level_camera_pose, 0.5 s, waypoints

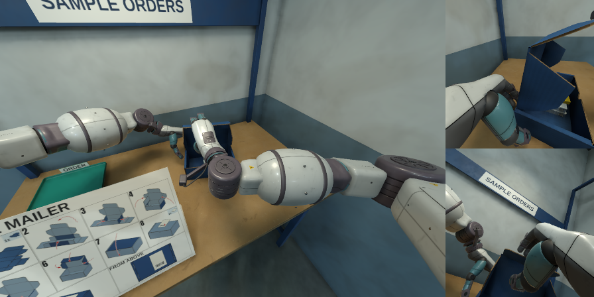R -98 326 465, -31 58 75, -11 -81 58, 58, tips 21 20 153, 29 99 155, 7 97 154. L -182 504 581, 38 87 -32, -65 0 -76, 67, tips 21 -13 153, 30 -100 155, 5 -102 155. Base. Head 3 40. Camera 567, 0 64 77, 100 0 0
R475582366469558575489419558058t500500500i500500500m500500500 L455626395538587468435500424067t500500500i500500500m500500500 B500500500 E500500

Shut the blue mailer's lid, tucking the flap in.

R475567373478584550480446582056t500499500i501497500m499499500 L454626395538587468435500424068i500498500
